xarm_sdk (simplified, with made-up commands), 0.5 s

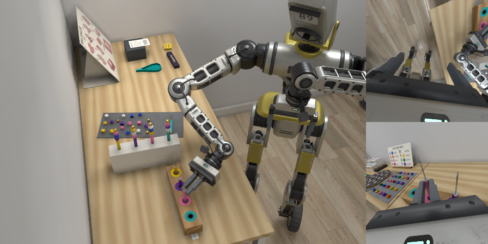R 550 -329 108, 87 -46 -20, -47 -88 -1, 12. L 402 -32 340, 0 0 -100, 0 -100 0, 110. Base. Camera 1224 -125 1113, -69 -21 -69, -28 96 -2
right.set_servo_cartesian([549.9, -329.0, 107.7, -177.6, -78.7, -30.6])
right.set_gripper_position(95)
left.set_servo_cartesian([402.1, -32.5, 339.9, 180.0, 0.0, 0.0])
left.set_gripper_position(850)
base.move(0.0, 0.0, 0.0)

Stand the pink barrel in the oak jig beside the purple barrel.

right.set_servo_cartesian([549.8, -330.6, 84.8, -178.8, -78.7, -29.5])
right.set_gripper_position(2)
left.set_servo_cartesian([402.2, -32.7, 340.0, 180.0, 0.0, 0.0])
